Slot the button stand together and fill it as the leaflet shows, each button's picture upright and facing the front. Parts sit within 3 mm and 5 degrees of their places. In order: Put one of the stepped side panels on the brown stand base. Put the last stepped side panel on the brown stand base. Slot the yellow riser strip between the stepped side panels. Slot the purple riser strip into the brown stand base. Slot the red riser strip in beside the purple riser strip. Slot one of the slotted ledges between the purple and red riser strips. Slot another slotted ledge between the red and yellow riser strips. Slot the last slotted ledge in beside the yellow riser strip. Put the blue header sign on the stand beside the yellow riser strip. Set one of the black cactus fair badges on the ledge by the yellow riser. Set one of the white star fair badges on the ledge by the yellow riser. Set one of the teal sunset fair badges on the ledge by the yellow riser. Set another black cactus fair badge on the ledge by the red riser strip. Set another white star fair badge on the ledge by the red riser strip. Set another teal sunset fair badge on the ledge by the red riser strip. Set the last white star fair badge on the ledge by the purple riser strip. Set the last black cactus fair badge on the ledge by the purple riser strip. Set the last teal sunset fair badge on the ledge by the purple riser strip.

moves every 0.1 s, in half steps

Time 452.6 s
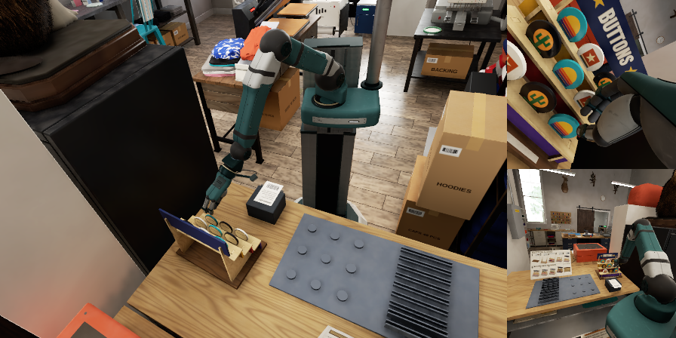C543 R436709424461592495448474419013t515533624i524561625m506561626e506593484

R523492517481514492500
R525488519477516490500i500507500
R525490519477516490500
R525492517477516490500
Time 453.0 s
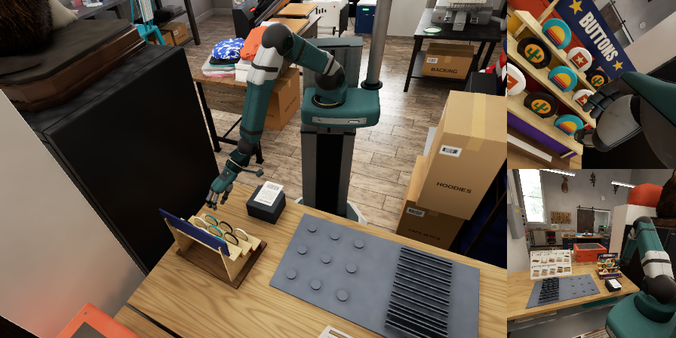C543 R442707428467593484436465431029t515525624i524569625m506569626e507590486

R525492517479514490500
R519492516483512493500
R514494511487508496500
hold
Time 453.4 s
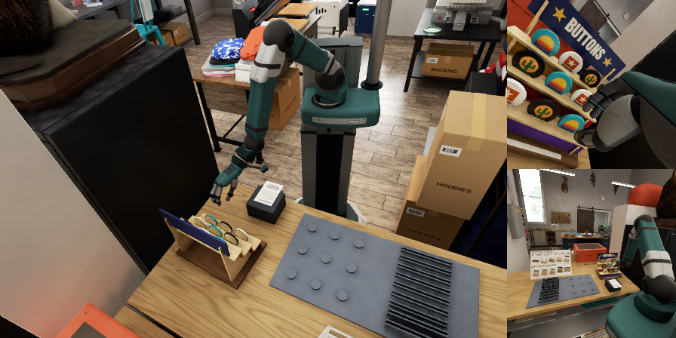C543 R447705430470592475430461441029t515525624i524569625m506569626e509588487

R502500500
R500500500500500498500
hold
R500500500500500500500
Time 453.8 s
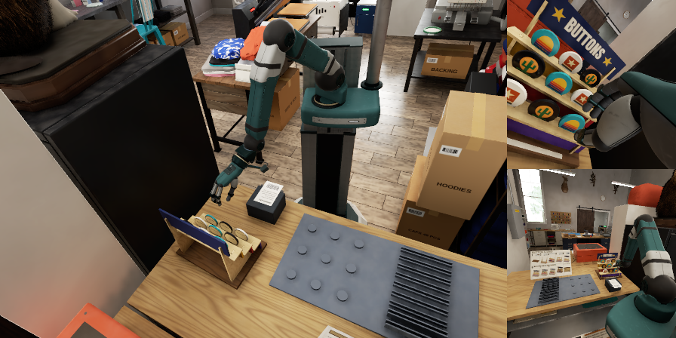C543 R447705430470592475429461441029t515525624i524569625m506569626e509588487

R504496503t500494500i500506500m500505500
R519470516t500484500i500515500m500515500
R535440529
R544426537
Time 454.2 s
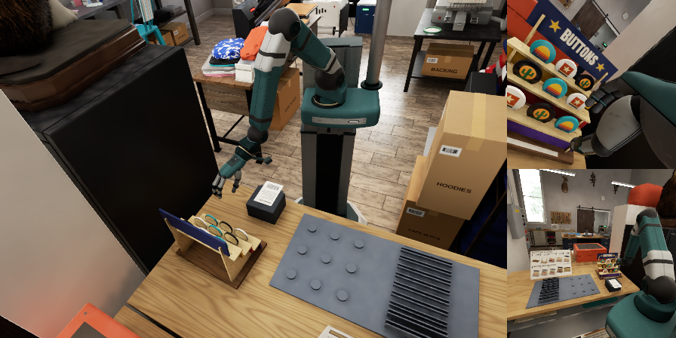C543 R452696435470592475429461441056t515512624i524582625m507583626e514582491

R544430537
R535444529
R525460519
R513480508
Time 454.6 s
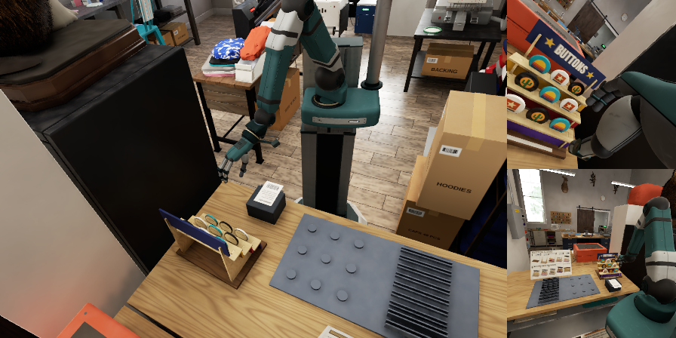C543 R459685440470592475429461441060t515509624i524584625m507584626e525572501

R504494503
hold
hold
hold
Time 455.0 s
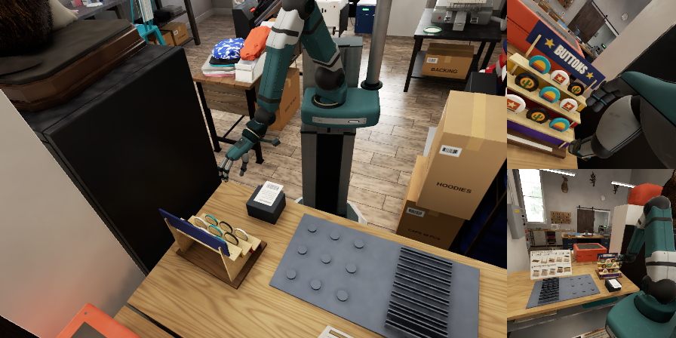C543 R459685440470592475429461441060t515509624i524584625m507584626e526571501

hold
hold
hold
R500500502
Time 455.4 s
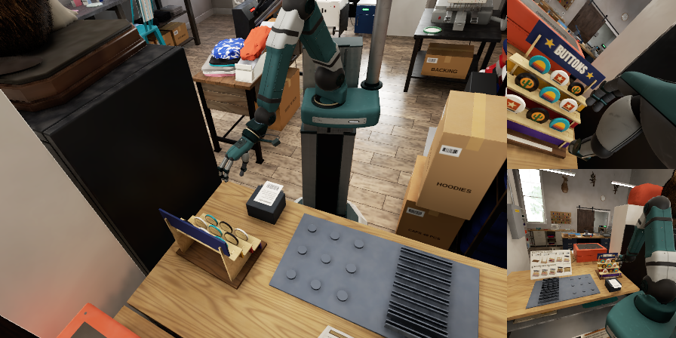C543 R459685440470592475429461441060t515509624i524584625m507584626e526571501

hold
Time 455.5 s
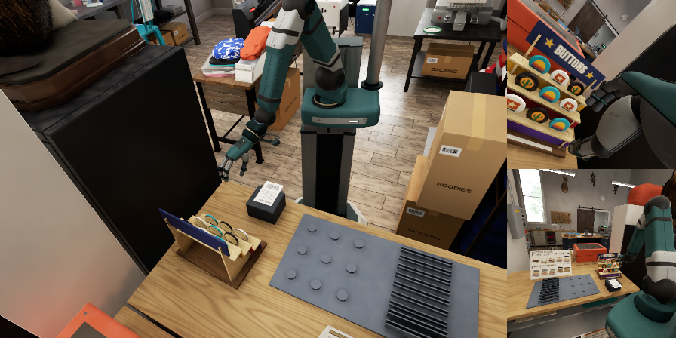C543 R459685441470592475429461441060t515509624i524584625m507584626e526571501

hold
hold
hold
hold
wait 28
done
